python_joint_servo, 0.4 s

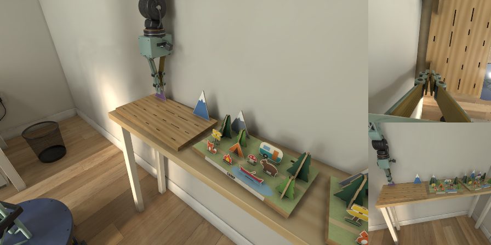R joints -48 61 102 1 15 78, 549 575 831, 1 2 -100, -52 -85 -2, 2. Torso joints 307. Camera 844 -232 1184, -18 82 -54, 98 21 0
arm.servo_j([-0.835, 1.070, 1.787, 0.015, 0.263, 1.365])
arm.gripper.move(0.002)
torso.move(0.307)

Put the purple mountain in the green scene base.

arm.servo_j([-0.831, 1.019, 1.807, 0.014, 0.294, 1.363])
arm.gripper.move(0.000)
